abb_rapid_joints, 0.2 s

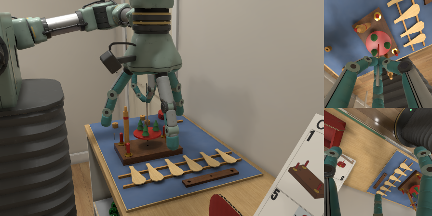R joints -5 124 7 122 -86 87 96, 336 -401 270, 0 0 -100, 0 100 0, 142, tips 0 -82 147, 71 41 147, -71 41 147. L joints 102 9 -93 94 -113 106 -39, 458 -34 197, 0 0 -100, 0 -100 0, 0, tips 0 8 146, 7 -4 147, -7 -4 147. Torso joints 365. Base. Camera 179 -814 447, 37 87 -32, 92 -39 0
T_ROB_R: MoveAbsJ [-4.8,124.0,7.0,122.3,-85.5,87.3,96.0], vmax, fine, tool0;
T_ROB_R: g_MoveTo 142.1;
T_ROB_R: Set_thumb [0.0,-81.8,146.7];
T_ROB_R: Set_index [70.7,40.8,146.7];
T_ROB_R: Set_middle [-70.7,40.8,146.7];
T_ROB_L: MoveAbsJ [101.5,8.8,-93.3,94.3,-112.7,106.2,-38.8], vmax, fine, tool0;
T_ROB_L: g_MoveTo 0.0;
T_ROB_L: Set_thumb [0.0,8.4,146.4];
T_ROB_L: Set_index [6.7,-3.9,146.7];
T_ROB_L: Set_middle [-6.8,-3.9,146.6];
Set_torso [365.4];
Set_base [0.0,0.0,0.0];

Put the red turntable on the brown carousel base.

T_ROB_R: MoveAbsJ [-4.8,124.0,6.9,122.3,-85.5,87.3,95.9], vmax, fine, tool0;
T_ROB_L: MoveAbsJ [101.0,8.6,-93.4,94.2,-113.1,105.8,-38.4], vmax, fine, tool0;
T_ROB_L: Set_thumb [0.0,0.8,142.4];
T_ROB_L: Set_index [-4.1,2.2,139.9];
T_ROB_L: Set_middle [4.0,2.1,139.8];
Set_base [0.0,-0.2,0.0];
